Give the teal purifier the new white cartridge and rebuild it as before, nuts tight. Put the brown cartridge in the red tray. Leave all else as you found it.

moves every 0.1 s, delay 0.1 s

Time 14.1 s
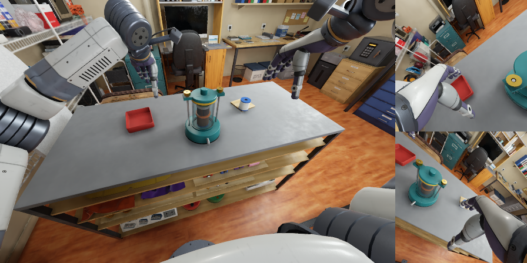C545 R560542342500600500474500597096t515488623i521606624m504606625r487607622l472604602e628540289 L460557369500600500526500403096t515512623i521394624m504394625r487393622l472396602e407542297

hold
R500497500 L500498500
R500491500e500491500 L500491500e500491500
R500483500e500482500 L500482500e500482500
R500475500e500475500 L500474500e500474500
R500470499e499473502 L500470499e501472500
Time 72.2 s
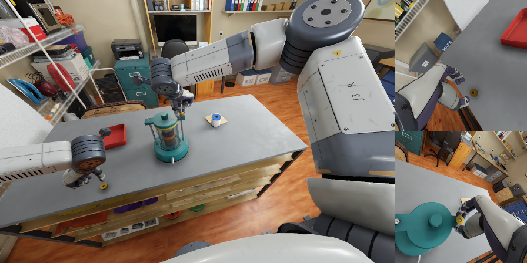C545 R481583363500600500508500600018t516531624i524562625m506564625r490540562l479540556e561512325 L402618307500600500600500500041t515481624i523426625m506425625r490460563l479461558e368541258

R501500501500444500500r500500497l500500498 Lr500500502l500500501
R501500501500446501500 Lr500500502
R501500501500450501500r500501497l500501498
R501500501500453501500e523525503
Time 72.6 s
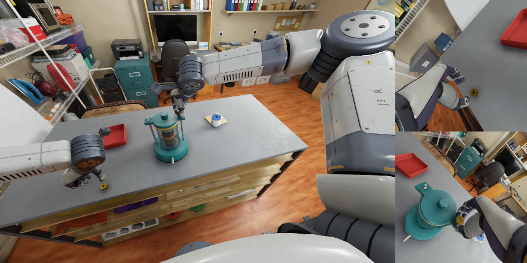C545 R481583363500600500440500580017t516531624i524562625m505564625r490540559l479540554e578520326 L402618307500600500600500500040t515481624i523426625m506425625r490460565l479461560e369541258

R500500502500456500500
R500500502500456500500i497487495r499501499l500501498
R500500502499455500500
R500500502499453501500
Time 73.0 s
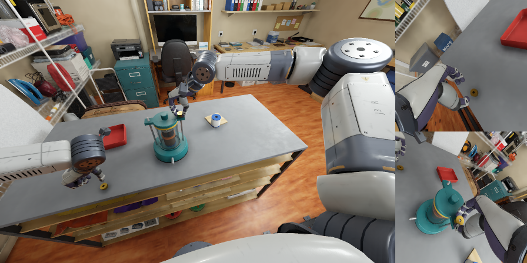C545 R482583363501600501406500533017t516531624i524562625m505563625r490541557l478541552e581531328 L402618307500600500600500500040t515481624i523426625m506425625r490460566l479461560e369541258

R500500502499451500500r500501499
R500500502499448500500
R499500502499444500500
R499500502499443500500e445510511
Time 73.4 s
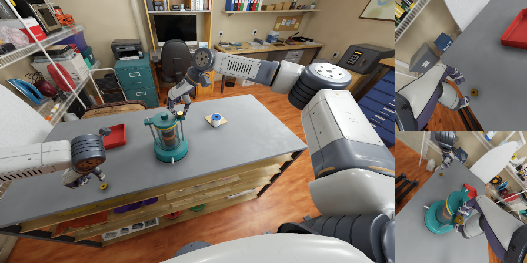C545 R482583364500600501405501469017t517531624i523563625m505563625r490542556l478542551e571543333 L402618307500600500600500500040t515481624i523426625m506425625r490460566l479461560e369541258

R499500501499442500500t499525490i498485495
R499499501499443499500
R499499501499451499500
R498499500499463499500
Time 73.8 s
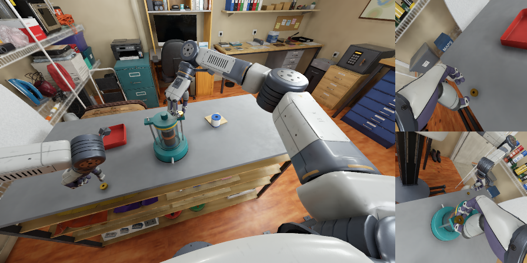C545 R482583364500600501452500412017t517531624i524563625m505563625r490542556l478542551e548544335 L402618307500600500600500500040t515481624i523426625m506425625r490460566l479461560e369541258

R499499500499473499500t498525491
R499500500499476499500e469490493
R498500499500477499500e470479493
R498499500500483499500e478478491
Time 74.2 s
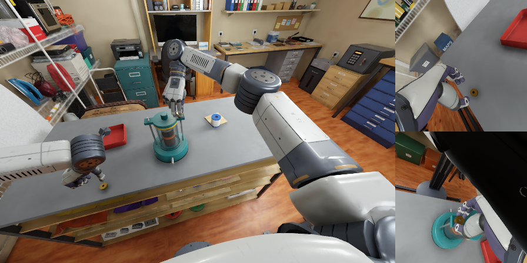C545 R482583364500600500487500401017t516531624i524563625m505564625r490542556l478542551e536540333 L402618307500600500600500500040t515481624i523426625m506425625r490460566l479461560e368540258

R498499500500491500500
hold
hold
hold
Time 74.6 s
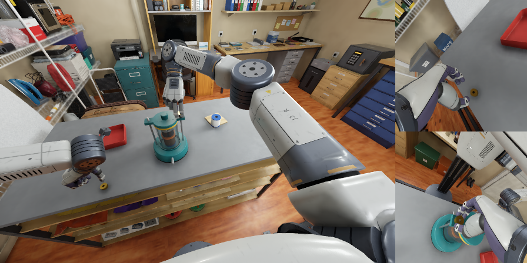C545 R482583364500600500499500400017t516531624i524563625m505564625r490542556l478542551e533538332 L402618307500600500600500500040t515481624i523426625m506425625r490460566l479461560e368541258

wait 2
L499500501
L498501501
hold
L499501500
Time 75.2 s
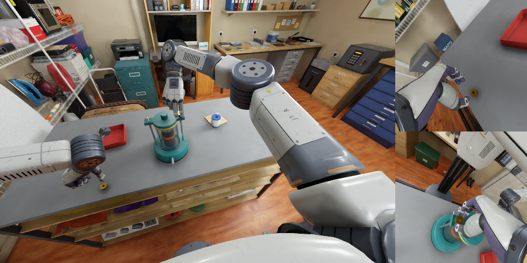C545 R482583364500600500499500400017t515531624i524563625m505564625r490542556l478542551e533538332 L401618307500600500600500500040t515481624i523426625m506425625r490460566l479461560e368541258

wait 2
R498498500500501499500t499517494i499491497m501492497
R498497500500502499500t500504499i500498499m500498499
R499497500499505500500t500498500i500502500m500501500
R499497499499510500500t500496500i499503500m499503500
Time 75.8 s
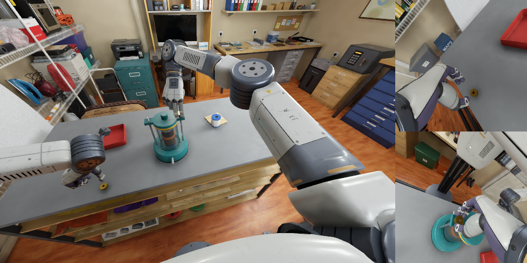C545 R482583364500600500497500400019t516531624i524564626m506565625r490542556l478542551e534537332 L402618307500600500600500500040t515481624i523426625m506425625r490460566l479461560e369541258

R499498499500528500500t500493500i499506500m499506500r500500501l500500501e531495505
R499499499500547499500t500493500i499506500m500506500r500500503l500499504
R502500500499560500500t500496500m501503500r500499503l500499503
R502500499499563501500i500501500r500498507l501498505
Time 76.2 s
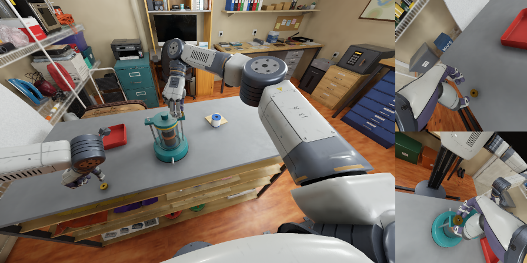C545 R482582364501600501457501410032t516524624i523570626m505571626r490542558l478541553e551536334 L402619307500600500600500500040t515481624i523426625m506425625r490460566l479461560e369541258

R502499499500564501500l500500503
R500499498500564501500r500500504l500500503
R499499498499560501500r500500502l500500502e548474483
R499499498499557501500r500500502
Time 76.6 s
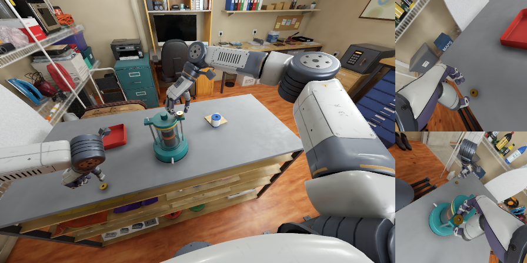C545 R482582364501600500405501470033t515523624i523571626m506571626r490541564l478540557e574530330 L401618307500600500600500500040t515481624i523426625m506425625r490460566l479461560e368541258

R500500499500553501500e517454479
R500500499500548501500l501500501
R499500499500545501500e485441475
R498500499500543500500
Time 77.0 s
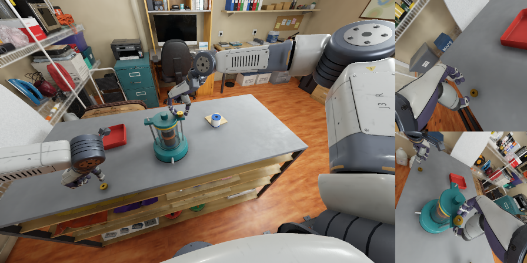C545 R482582364500600500407500536033t515523624i523570626m506571626r490540566l478540558e576512322 L401618307500600500600500500040t515481624i523426625m506425625r490460566l479461560e368541258

R498500499500542500500l500499501
R499499499500542500500e443443463
R500499500500544500500e446459469
R501499501500546500500e458479482
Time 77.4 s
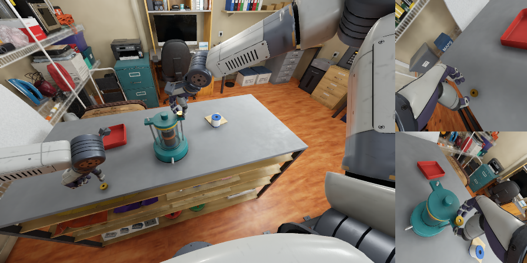C545 R482582363500600500440500580033t515523624i523570626m506571626r490540566l478539559e557490309 L402618307500600500600500500040t515481624i523426625m506425625r490460566l479461560e369541258

R500500501500548500500e472500500
R499501501500553500500e477514513
R499501501500558500500e476526524
R498500500500562500500e474536530
